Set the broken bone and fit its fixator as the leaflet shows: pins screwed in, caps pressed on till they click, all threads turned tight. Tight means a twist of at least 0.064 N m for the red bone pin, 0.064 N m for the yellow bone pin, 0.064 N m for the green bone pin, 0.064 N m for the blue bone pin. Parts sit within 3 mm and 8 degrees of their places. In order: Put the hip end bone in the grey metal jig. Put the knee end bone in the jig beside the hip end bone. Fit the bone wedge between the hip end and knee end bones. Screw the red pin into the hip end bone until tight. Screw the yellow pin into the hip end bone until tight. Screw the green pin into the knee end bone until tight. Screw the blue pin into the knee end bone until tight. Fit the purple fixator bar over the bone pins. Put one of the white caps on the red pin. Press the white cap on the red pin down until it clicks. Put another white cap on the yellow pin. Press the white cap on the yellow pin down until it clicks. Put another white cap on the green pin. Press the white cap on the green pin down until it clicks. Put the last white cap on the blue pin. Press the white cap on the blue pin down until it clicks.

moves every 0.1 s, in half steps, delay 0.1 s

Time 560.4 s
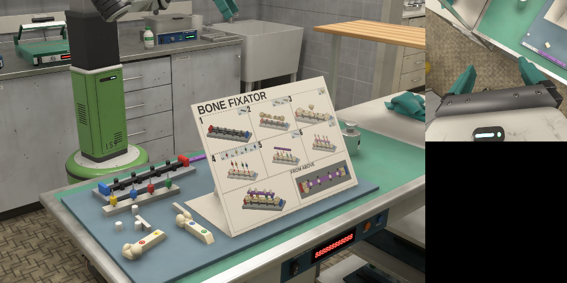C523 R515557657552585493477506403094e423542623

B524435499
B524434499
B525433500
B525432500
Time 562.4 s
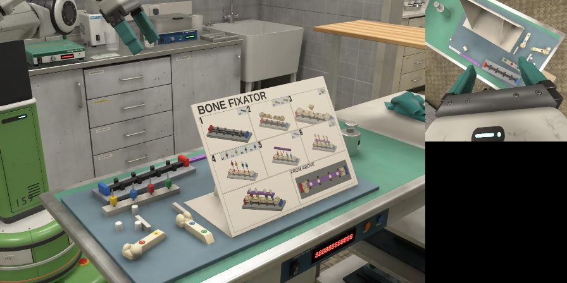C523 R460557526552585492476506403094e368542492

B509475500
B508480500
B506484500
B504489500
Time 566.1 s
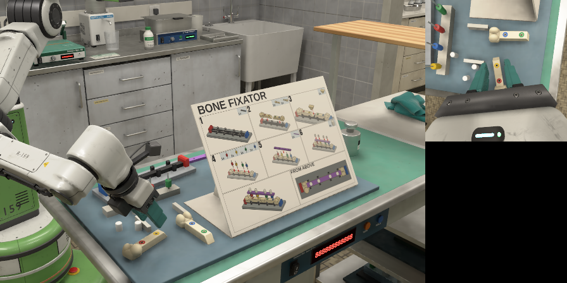C523 R468636468534584542578499438036e378589486

R488538490502500502500
R492546494
R498542498
R500530500
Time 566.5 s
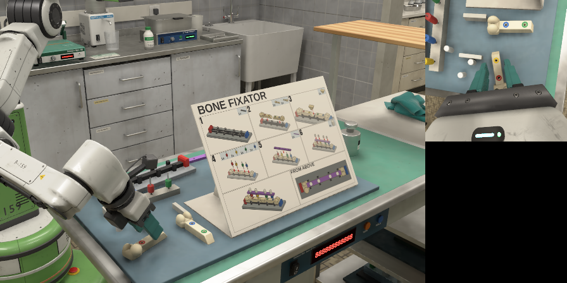C523 R465644466533584543578501438036e378591487

R500514500
R500504500
hold
R500500500498500500464
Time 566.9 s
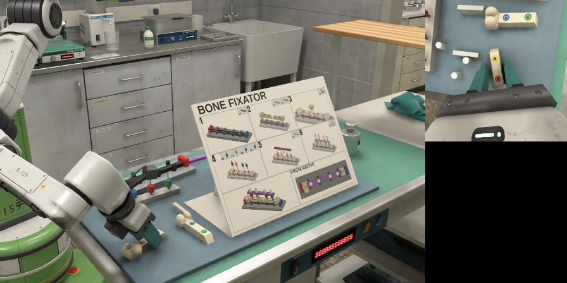C523 R465648466533584543578501438036e379592488

hold
R500500500500500500500
hold
hold
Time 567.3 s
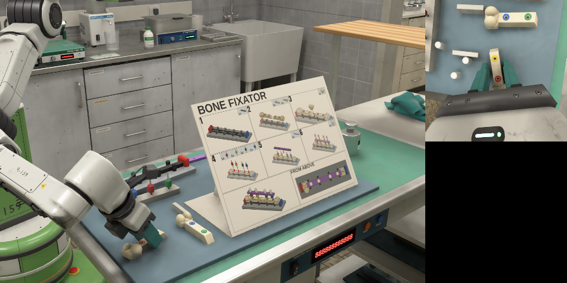C523 R465648466533584543578500438028e379592488

hold
hold
hold
R500482500
R498464502500498500500
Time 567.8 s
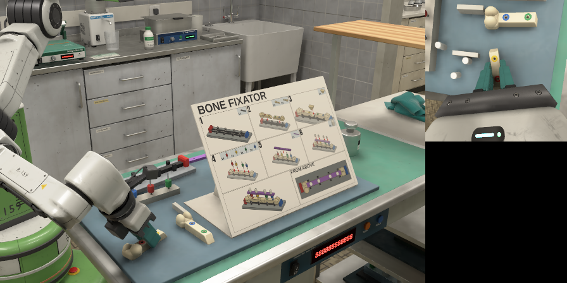C523 R465648466533584543578500438019e379592488

R496440506500486500500
R492422516498472502500
R482416536492454504500
R472424556486438506500
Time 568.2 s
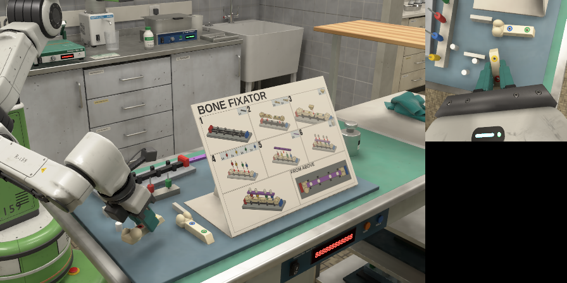C523 R465636467529584545584500446019e378587485

R466448566478432508500
R464470568472430506500
R464488572462422502500e484452484
R464498578456414496500e482448484
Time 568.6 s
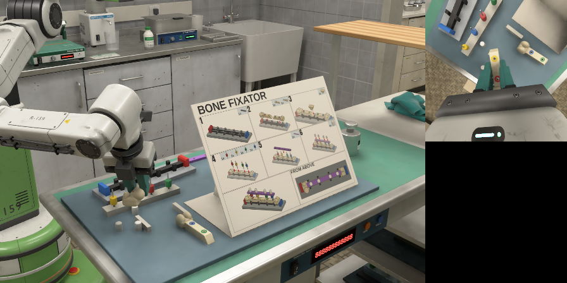C523 R458625480504592539600499491019e377577481

R468502586460406490500
R476502590470400488500
R487500598486396492500
R495500602500396502500e550486494
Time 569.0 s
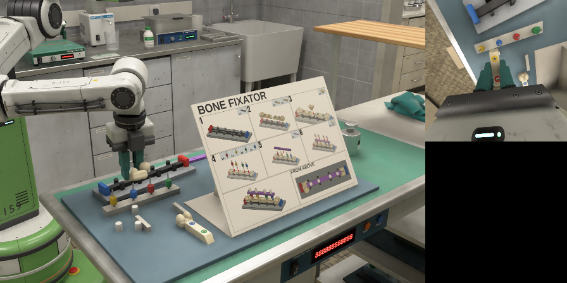C523 R452625498494599509583500556019e374569479

R503498604510398518500e596480493
R509498600514400534500e642452495
R516496590510408542500e672428507
R522496580502418542500e686422531
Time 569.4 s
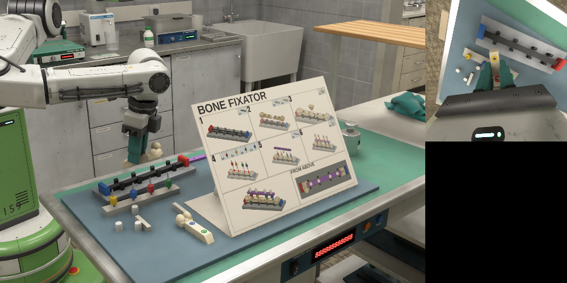C523 R452625519478598504521501598019e393562477

R528498574496426538500e678442553
R532506570494432530500e664458573
R534522568492436522500e646474585
R534538562492440514500
